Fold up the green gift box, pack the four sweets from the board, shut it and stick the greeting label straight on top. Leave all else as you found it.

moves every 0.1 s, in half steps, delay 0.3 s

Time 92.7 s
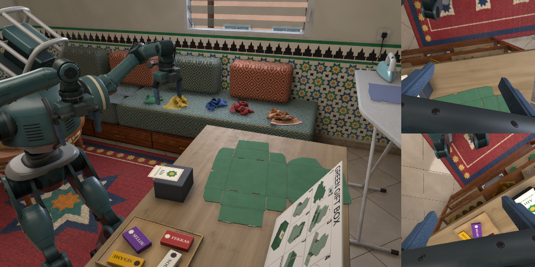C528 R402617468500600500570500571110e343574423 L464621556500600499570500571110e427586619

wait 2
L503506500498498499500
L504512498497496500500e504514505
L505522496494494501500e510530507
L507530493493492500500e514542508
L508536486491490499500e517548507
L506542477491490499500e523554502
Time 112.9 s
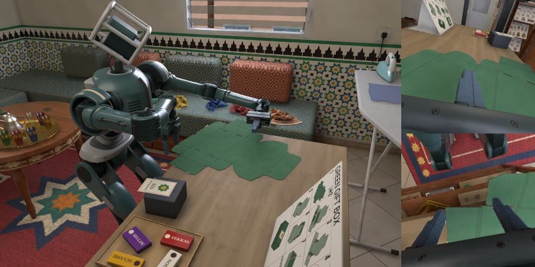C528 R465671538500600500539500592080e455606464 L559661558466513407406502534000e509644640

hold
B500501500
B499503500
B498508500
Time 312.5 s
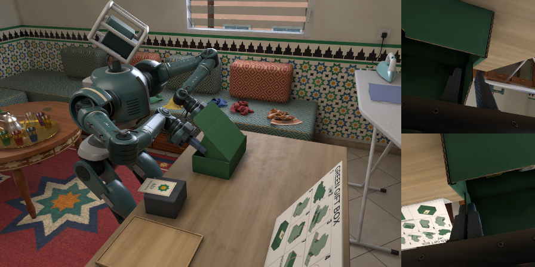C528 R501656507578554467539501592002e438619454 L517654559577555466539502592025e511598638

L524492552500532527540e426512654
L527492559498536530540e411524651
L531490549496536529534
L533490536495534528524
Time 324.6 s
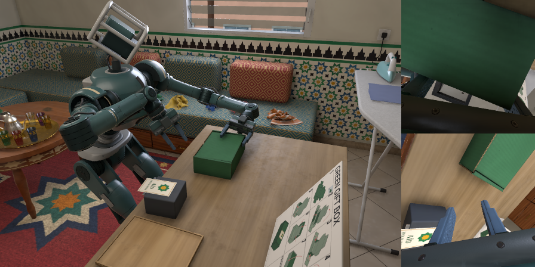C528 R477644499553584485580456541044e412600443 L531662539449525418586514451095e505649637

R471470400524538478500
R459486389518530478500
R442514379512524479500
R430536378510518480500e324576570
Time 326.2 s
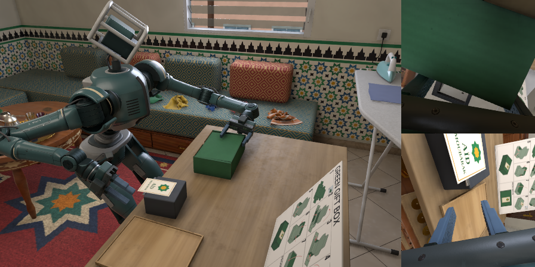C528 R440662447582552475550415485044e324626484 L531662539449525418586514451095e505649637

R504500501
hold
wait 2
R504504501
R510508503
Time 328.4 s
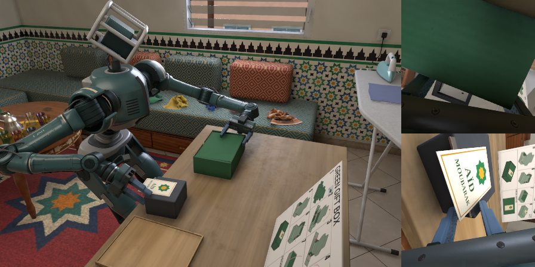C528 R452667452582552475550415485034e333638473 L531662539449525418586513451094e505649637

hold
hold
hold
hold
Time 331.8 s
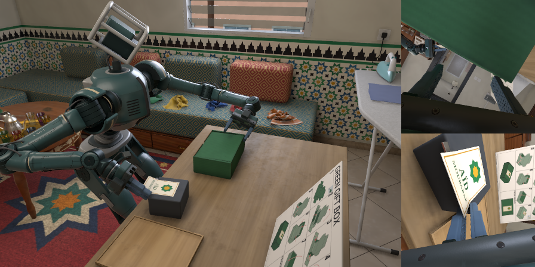C528 R454663451581553476551415485008e334636470 L534655540453530417587531462083e508643640

R514402501 L505492504542458510491
R527428507501502498500e533484457 L506494502535466510500
R520468507e524494473 L503498500518482506491
Re507502493 L500502500
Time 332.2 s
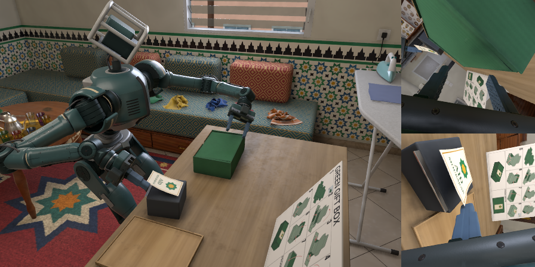C528 R455650448581553475551415485000e336634467 L535653539471549418590543494066e508634646

L500500500500500500491
hold
L500502500500500500491
hold
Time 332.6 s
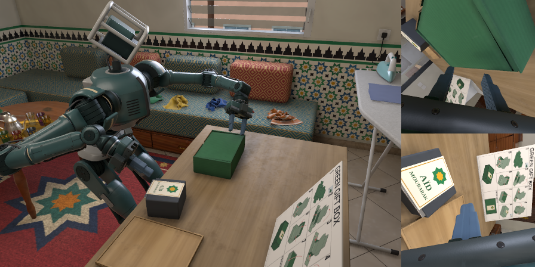C528 R458641449581553475550415485000e341632461 L535653539481561423588546515048e509628647

hold
R500500500 L500500500 B500501500
B498506500
B496513500
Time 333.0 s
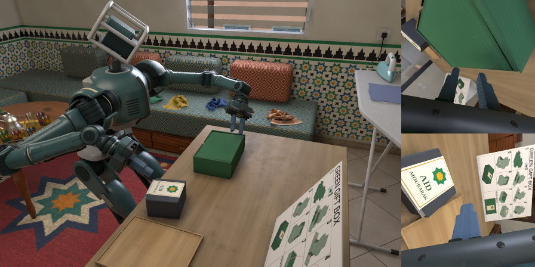C528 R458641449581553475550415485000e341632461 L535652539481561423588546515031e509628647

B494522500
B492528499
B491531499
B491531500
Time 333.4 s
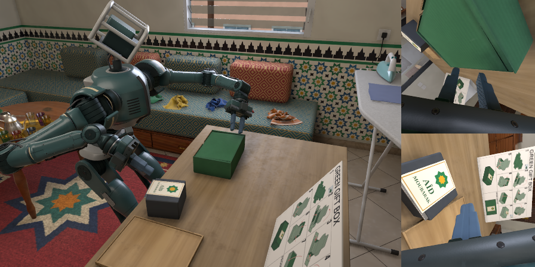C528 R458641453581553475550415484000e341632464 L536652543481561423588546515031e510628650

B492529500
B494524500
B495517499
B497508500
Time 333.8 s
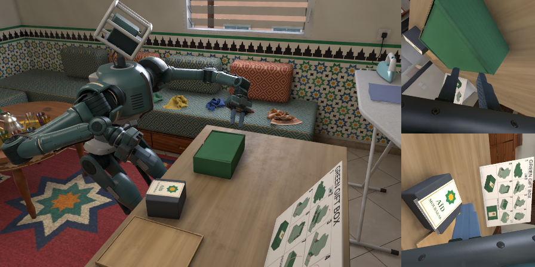C528 R460641466581553475550415485000e343632477 L537652556481561423588546515031e511628662

hold
hold
hold
hold
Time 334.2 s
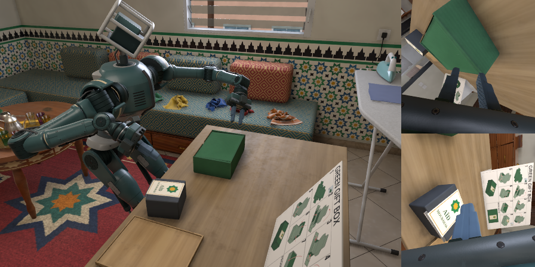C528 R460640473581553475550415485000e343632485 L538652563481561423588546515031e512628670

R492508497501498506540 L499498494506494502500
R486520492503496510540 L499496487512486504500
R477530488504492515540 L500494480518480506500
R472534485504490518540 L501494478523476506500
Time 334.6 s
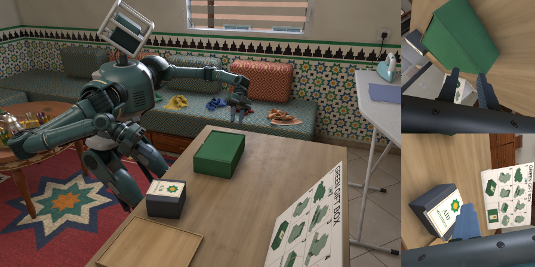C528 R460641472581553475551415485000e343632485 L538652562481561423587546515031e512628670

R472534485504492518540 L501494478525474506500
R473534486504492518537 L499494477527474507500
R481536486504494515500 L499494477526474509500
R487536483503496512500e501500498 L499494477524474508500
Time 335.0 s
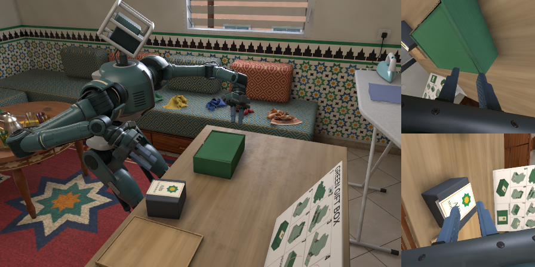C528 R455647470576562481561422485033e341631486 L538651558490571430582546535031e514623666

R497538483 L498494479525474506500
R504538484500498503500 L500492480525474506500
R508536486 L498492479524474508500
R511530488 L498492479524474508500e498462442
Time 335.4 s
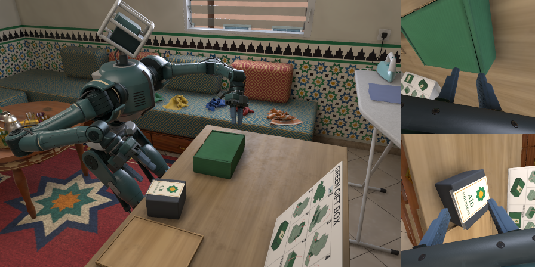C528 R452654466570570485569429486066e340630487 L537650553497582443571542557031e516615657

R515526493 L498492479524474508500e494462439
R515524496 L497490480524474508500
R515520496 L497492480524476508500
R515516496 L497492480524476508500
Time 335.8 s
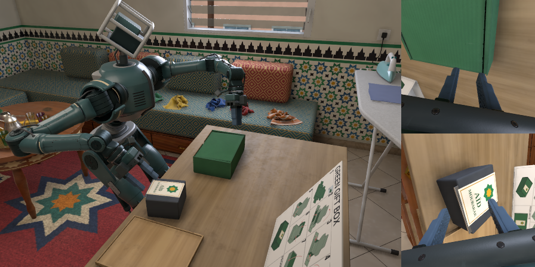C528 R454661464570570486569429486066e341629486 L537648549502591459556533576031e516607645

R508510499 L497494483519480504500
L497494488515486503500
L499496494509492501500
R500500500 L500498497
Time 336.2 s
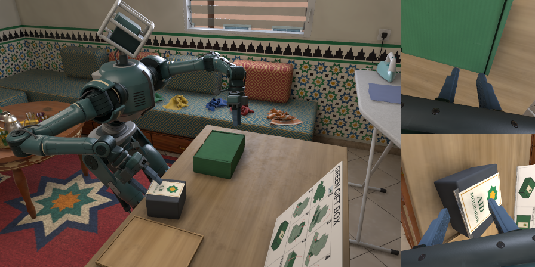C528 R457665463570570486569429486066e344628483 L536647545502597476540521589031e514601632

hold
hold
R500502500
R501506498
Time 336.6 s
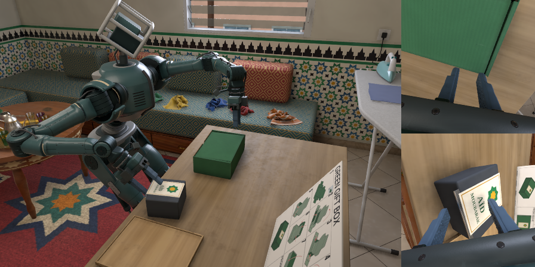C528 R457666463570570486569429486066e344627483 L535646544502598481535517592031e512600625

R500508497
R498508499
R500506500
R500506500
R500504500
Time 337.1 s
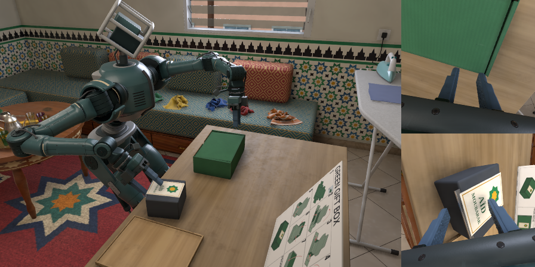C528 R457667463570570486569429486066e344627483 L536646544502598481535517592031e512600626

R500504500
hold
R500504500
hold
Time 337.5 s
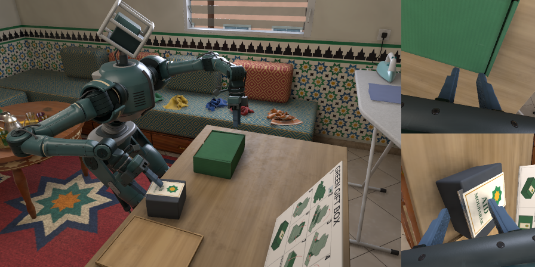C528 R457668463570570486569429486066e344627483 L536646544502598481535517592031e512600626

R500504500
R500504500
R500504500
R500504500
